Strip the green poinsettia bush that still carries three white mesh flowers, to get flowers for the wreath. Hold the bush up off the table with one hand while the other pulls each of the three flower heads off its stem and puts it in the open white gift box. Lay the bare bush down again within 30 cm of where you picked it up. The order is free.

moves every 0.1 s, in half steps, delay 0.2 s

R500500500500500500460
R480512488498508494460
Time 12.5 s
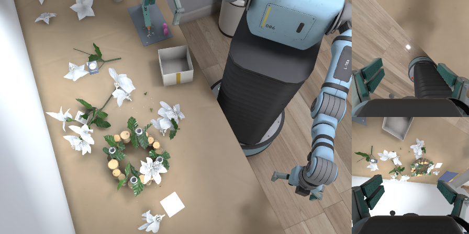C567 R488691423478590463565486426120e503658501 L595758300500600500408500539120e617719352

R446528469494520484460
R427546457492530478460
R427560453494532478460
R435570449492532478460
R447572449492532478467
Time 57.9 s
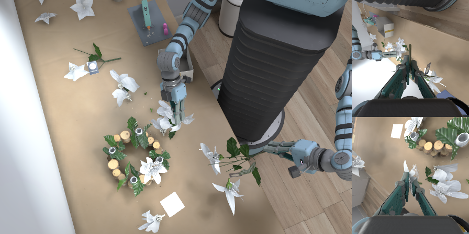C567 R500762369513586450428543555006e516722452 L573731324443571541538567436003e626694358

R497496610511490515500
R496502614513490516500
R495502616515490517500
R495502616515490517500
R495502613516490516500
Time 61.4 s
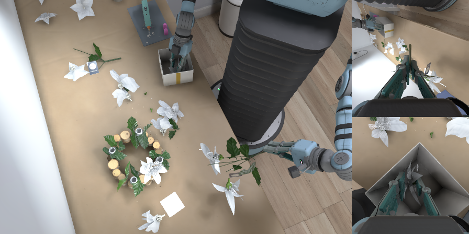C567 R498788434483592466416505554026e521707505 L573731324443571541538567436003e626694358

hold
hold
R497458501 L493500507502500501500
R496418499 L483498515502502504500
R498408499 L477498518
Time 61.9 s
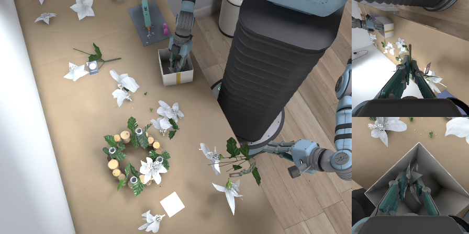C567 R498787434483593466416505554026e521707505 L573731324443571541538567436003e626694358

R497424493501496503510 L477498518502504504500
R493444483501488506500 L479498517
R486466471503478509500 L480498515502502504500
R480478459505472513500 L480498515502502504500
R477484452504468515500 L480498515502502504500
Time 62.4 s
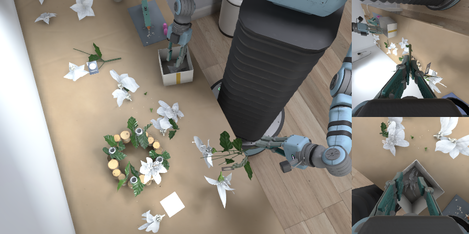C567 R496767432482592466413501549036e503690506 L567731329442569544535569437003e623695359

R478484451503464517500 L480498518502502504500
R481484453504464515500 L480498518502502504500
R484482453503464514500 L479496520504504505500
R487480452501464513500 L480496518
R488478450501464513500 L480496518502502504500
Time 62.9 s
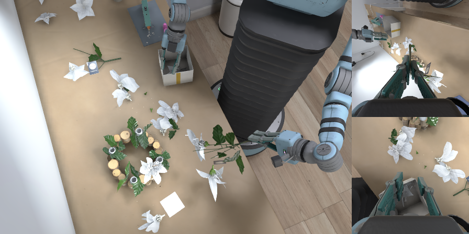C567 R491763419481592465403488519036e501697499 L562731333441566546531571437003e620697362

R491478450502464511500 L480496518501502506500
R494478452502464511500 L483496517504502505500
R497474452501462513500 L482496519504502505500
R499474453499464512500 L482496519502502504500
R500472454498464510500 L482496519502502504500
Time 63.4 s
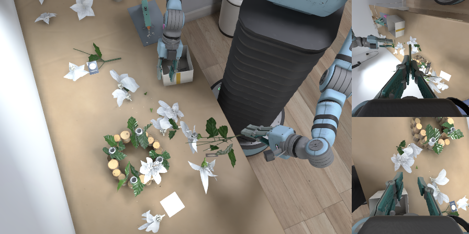C567 R488757405485591460405476482036e501705488 L556730339439562549527574439003e617698365

R502470455498462510500 L482494519502504504500
R502470455498462510500 L482494519504504505500
R504468456498464510500 L482494519504502505500
R505466457498464510500 L483494517502502504500
R507466459496462509500 L490496510
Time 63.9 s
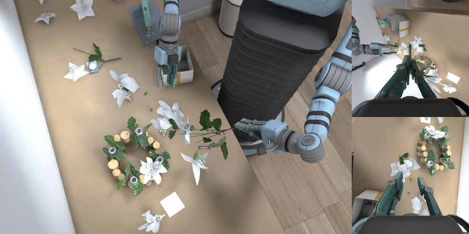C567 R488750394490589456417468454036e501709480 L551729343438559552523576440003e615699367

R507466459495462511500 L497498505502500501500
R507466461495464511500
R509464462495464511500
R511462464492464512500
R512462465492466512500
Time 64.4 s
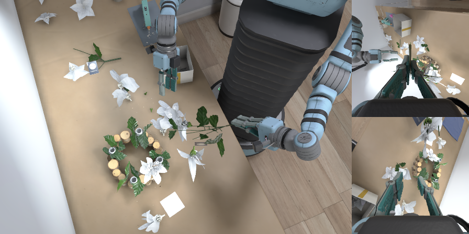C567 R490741383498587451441460430036e500711469 L549728345438558552522577440003e613700368

R513462467492466512500
R511464471492468512500
R508478481495478507500
R503492492
hold
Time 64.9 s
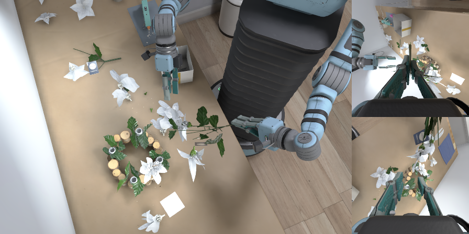C567 R493731375505584446469450419036e499711459 L550728345438558552522577440003e613700368

hold
R503522485500500500487
R506542467
R507544466
R506538470500500500500
